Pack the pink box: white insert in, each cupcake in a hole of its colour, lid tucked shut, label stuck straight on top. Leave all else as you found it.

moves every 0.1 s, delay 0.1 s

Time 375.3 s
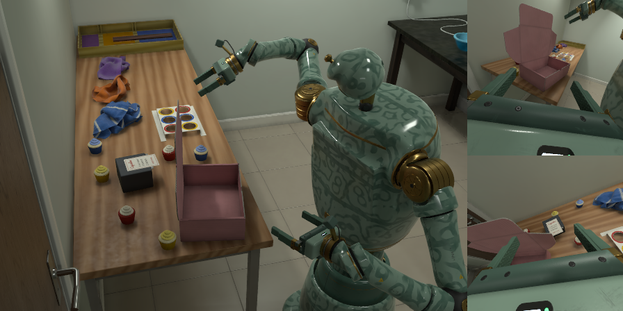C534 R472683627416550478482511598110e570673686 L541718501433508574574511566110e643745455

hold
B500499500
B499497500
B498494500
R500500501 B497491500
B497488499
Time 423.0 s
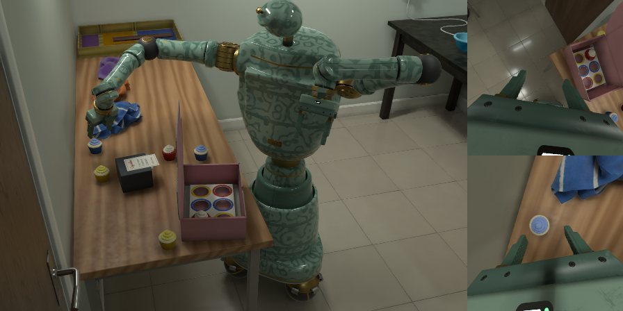C534 R371749660473592528570499572074e419680707 L560697566476586456412500547073e645649593

R485500501
R494500501500500501500
hold
hold
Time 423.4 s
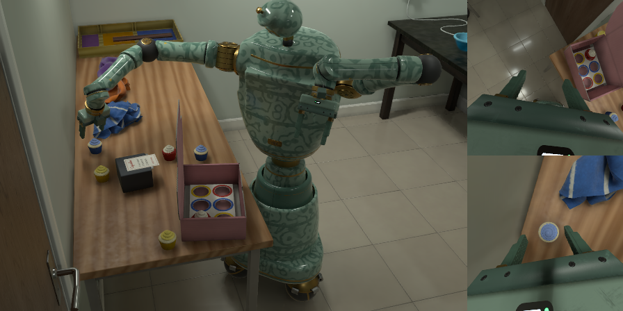C534 R366749660473592528571499571074e419681703 L560697566476586456412500547073e645649593

R500510501500501501497
R500520502500501501496
R500527503
R500528503500500500497
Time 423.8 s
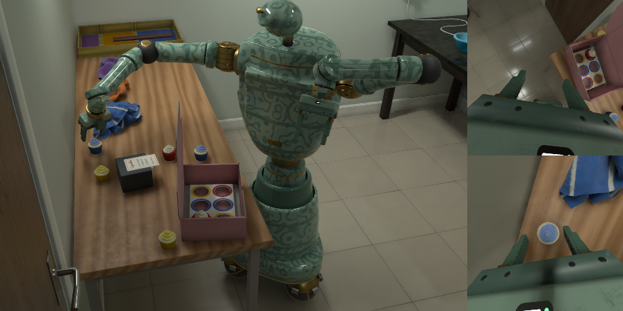C534 R366754661472592528571500570070e419682703 L560697566476587456412500547073e645649593

R500525502
R501519501500500500497
R501510500
R500503500500500500497
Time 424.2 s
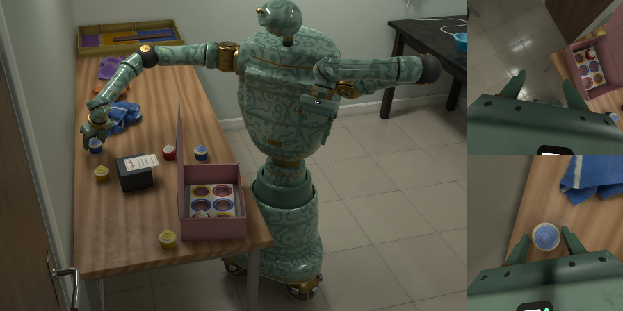C534 R366764662472592529571499570064e419686701 L560697566476586456412500547073e645649593

hold
R501499500500500500497
hold
R500499501500500500497
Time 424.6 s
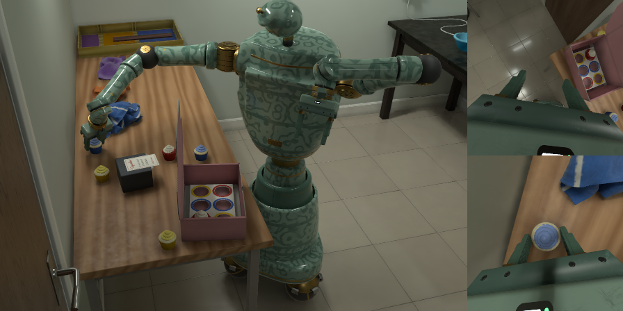C534 R366764661472592529571499570058e419686700 L560697566476586456412500547073e645649593

hold
R500500500500500500497
hold
hold
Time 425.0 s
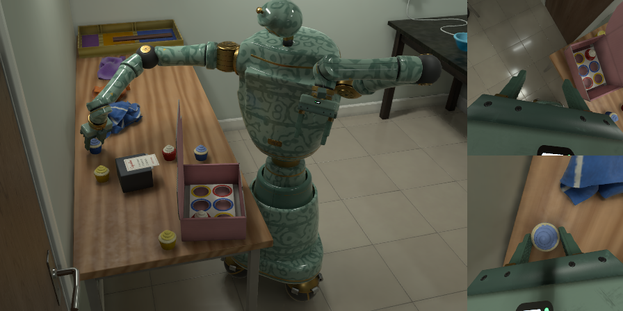C534 R366764661472592529571499570053e419686700 L560697567476586456412500547073e645649593

hold
R500490500499500500497
R501478500499499500496
R506465500500498500500
R513459498500496500500
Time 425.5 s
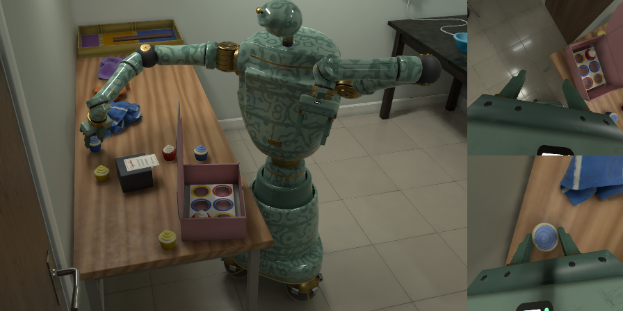C534 R366760661472592528571500570050e419685702 L560697566476587456412500547073e645649593

R526458494500493501500e502482521
R539461491501489501500e503487522
R549464489501486500500e502492520
R553468488501485499500e503494515
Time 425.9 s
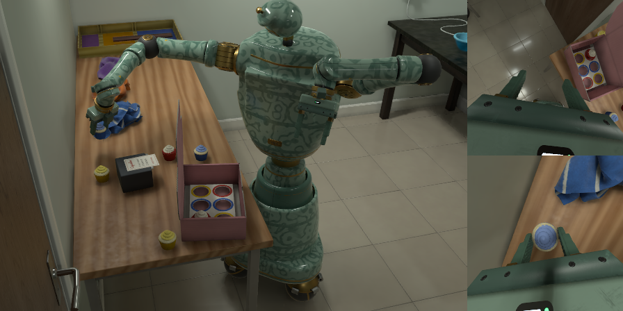C534 R376744659469592525563501577049e419679710 L560697566476587456412500547073e645649593

R555470486500484500500e502492509 Le500498501
R557471486500484500500
R558473486501483499500
R560475486501482499500
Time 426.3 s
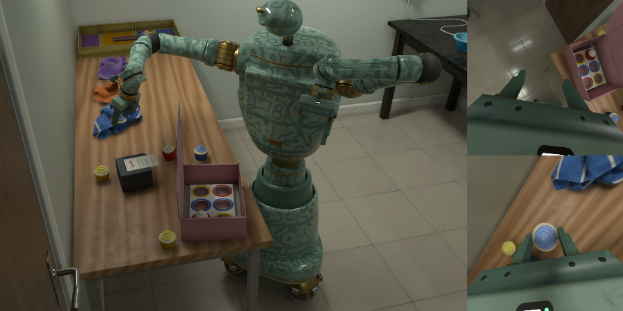C534 R398731653464592517544501590049e420676715 L560697567476587456412500547073e645648593

R561479486501481499500
R562483486501481499500
R564487485500480499500e502481475
R565492485500480499500e503478470
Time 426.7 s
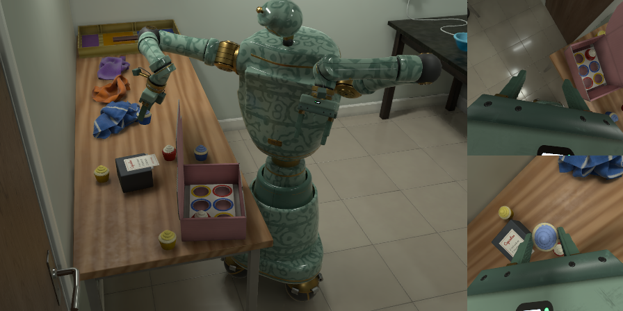C534 R423722647461592508519500598049e421671710 L560697567476587456412500547073e645648593

R566495485500479499500
R565498483501479499500
R563502477501479499500
R560505470500479499500
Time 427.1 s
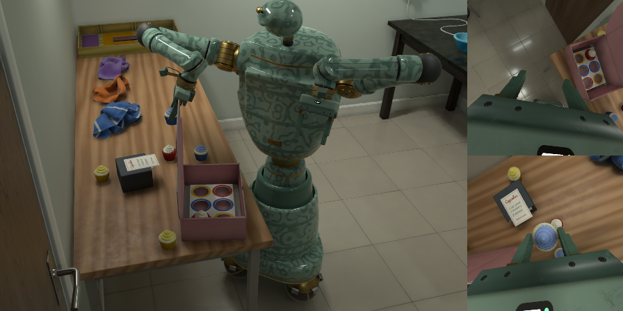C534 R449719640460592496490500600049e423662695 L560697567476586456412500547073e645648593

R555509462500480498500
R549512456500481498500
R541515449500483498500
R535516444500484499500
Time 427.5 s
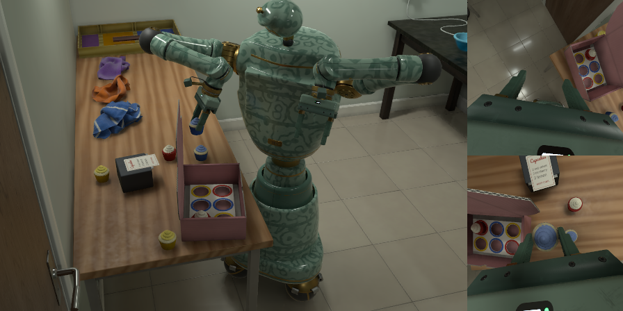C534 R471722626463592486463499593049e431660670 L560697566476586456412500547073e645648593

R529518440500486499500
R525519439499487499500
R522520439499487499500
R521519440499488499500
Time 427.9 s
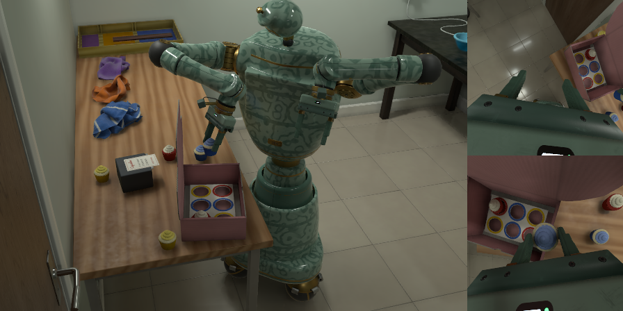C534 R483729602467592479446499584049e442664651 L560697566476586456412500547073e645648593

R520518444499489499500
R518516450499490499500
R514512462499492499500
R510508474499494500500
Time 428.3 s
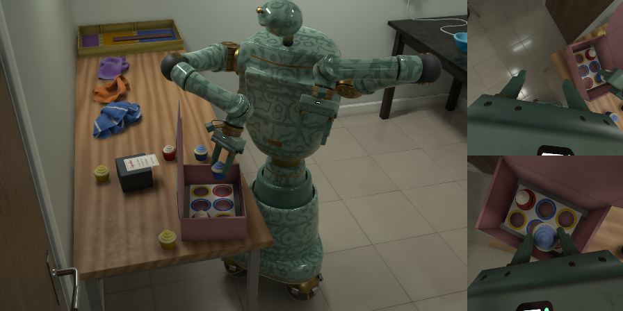C534 R490737579471592475433499574049e453671639 L560697566476586456412500547073e645648593

R506504487
hold
hold
R500500500
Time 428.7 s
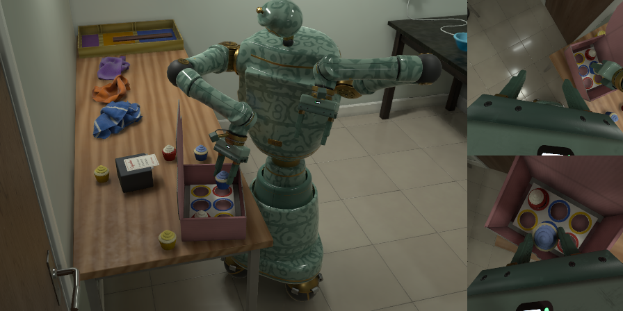C534 R493739572472592473429499571049e458673636 L560697566476586456412500547073e645649593

R500501500
R500508500
R500517499
R500528498500501499500
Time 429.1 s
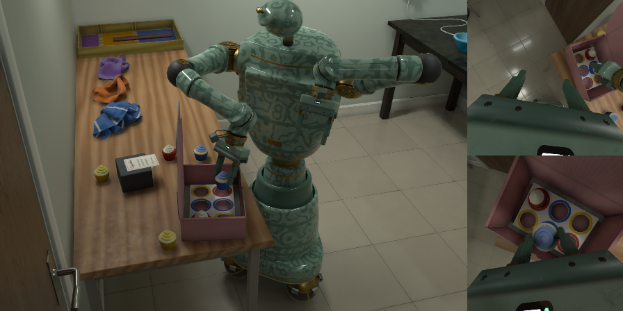C534 R493740572472592472429500571049e457674636 L560697566476586456412500547073e645649593

R500533498
R501531499
R501525499
R501521500
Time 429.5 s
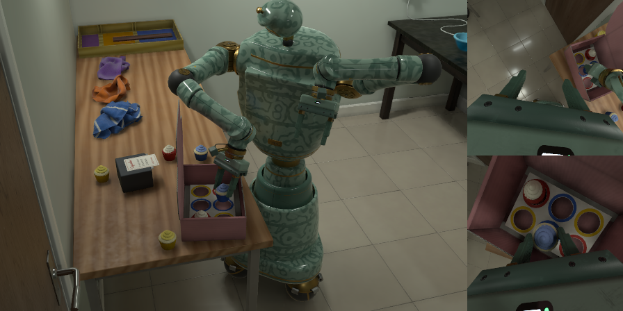C534 R493751571473592473430500571049e458682634 L560697566476587456412500547073e645649593

R500518500
R500515500
R500513501
R501508501
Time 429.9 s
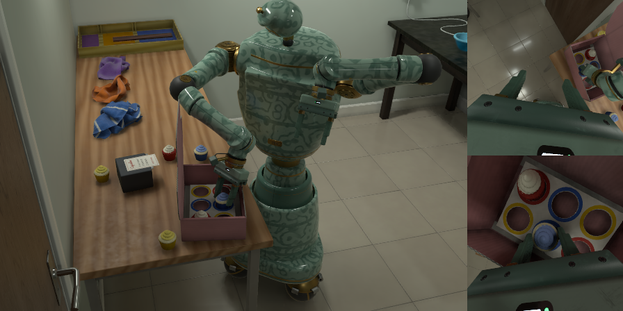C534 R493761571472592473430500571049e459688633 L560697566476587456412500547073e645649593

R500503500499500500514
hold
hold
hold
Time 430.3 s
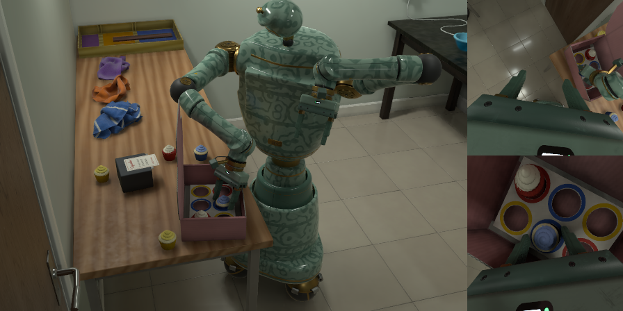C534 R493763571472592472430501571063e459689633 L560697566476586456412500547073e645649593

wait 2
R500489501
R500477501
R500466500
R499461501501500500511
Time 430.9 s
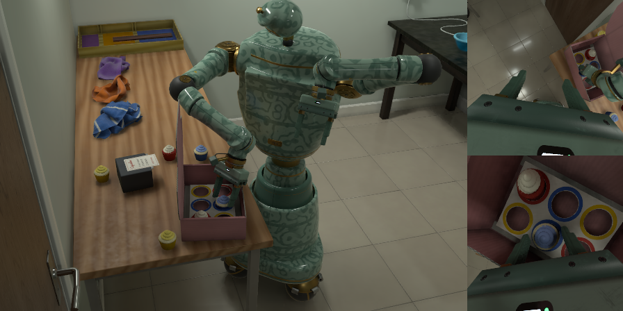C534 R493759571473592472430501571063e459686634 L560697566476587456412500547073e645649593

R497452507
R492446516500501500500
R485448530500503500500
R479456543500504500500
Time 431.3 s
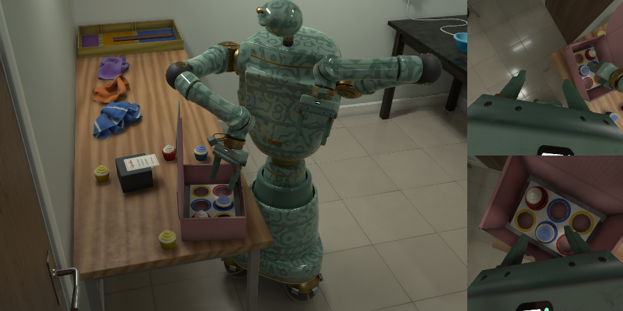C534 R491740574473592472430501572074e455674637 L560697566476587456412500547073e645649593

R475460549501504500500
R475462550501504500500e472470540
R475461551501505501500
R475461552501505501500
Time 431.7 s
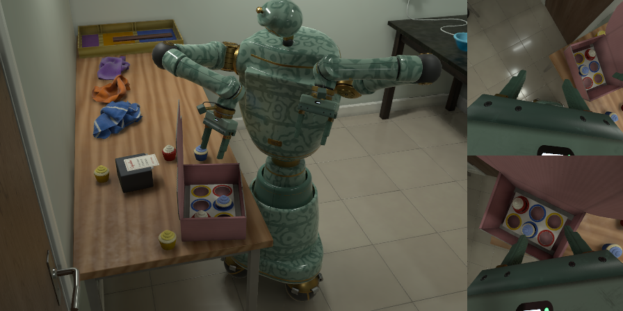C534 R482723592472592473434501575074e443662651 L560697566476587456412500547073e645648593

R475461552501505500500
R474462550501505500500
R470464550501505501500
R465469547501504501500
